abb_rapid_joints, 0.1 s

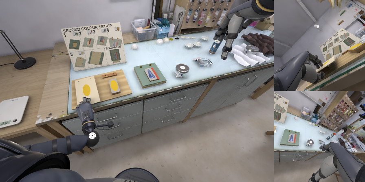R joints 106 41 -73 105 -104 97 -119, 537 -151 422, 0 0 -100, 100 0 0, 96, tips 15 -12 123, 21 106 124, 4 106 125, -13 107 122, -28 104 102. L joints -9 51 -45 111 -67 -88 113, 422 392 40, 67 51 -54, -43 -33 -84, 16, tips 15 -31 125, 23 -62 126, 6 -62 125, -10 -40 66, -21 -39 60. Torso joints 833. Base. Camera 124 20 619, 61 16 -77, 26 -97 0
T_ROB_R: MoveAbsJ [106.5,41.0,-73.4,105.5,-104.1,96.7,-118.6], vmax, fine, tool0;
T_ROB_R: g_MoveTo 96.0;
T_ROB_R: Set_thumb [14.9,-12.0,123.1];
T_ROB_R: Set_index [21.1,105.6,124.2];
T_ROB_R: Set_middle [4.0,106.3,125.3];
T_ROB_R: Set_ring [-12.5,106.7,121.6];
T_ROB_R: Set_little [-28.1,104.4,102.2];
T_ROB_L: MoveAbsJ [-9.5,51.1,-44.8,111.0,-67.4,-88.3,113.4], vmax, fine, tool0;
T_ROB_L: g_MoveTo 16.1;
T_ROB_L: Set_thumb [14.9,-31.3,124.6];
T_ROB_L: Set_index [23.5,-62.3,125.6];
T_ROB_L: Set_middle [6.2,-62.4,125.5];
T_ROB_L: Set_ring [-9.8,-40.2,66.4];
T_ROB_L: Set_little [-21.4,-39.1,60.0];
Set_torso [833.0];
Set_base [0.0,0.0,0.0];

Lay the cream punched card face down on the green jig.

T_ROB_L: g_MoveTo 4.8;
T_ROB_L: Set_thumb [14.8,-37.3,124.5];
T_ROB_L: Set_index [23.5,-56.3,125.6];
T_ROB_L: Set_middle [6.2,-57.4,125.5];
T_ROB_L: Set_ring [-9.7,-40.2,66.1];
T_ROB_L: Set_little [-21.3,-39.2,59.8];
Set_base [0.1,0.0,0.0];
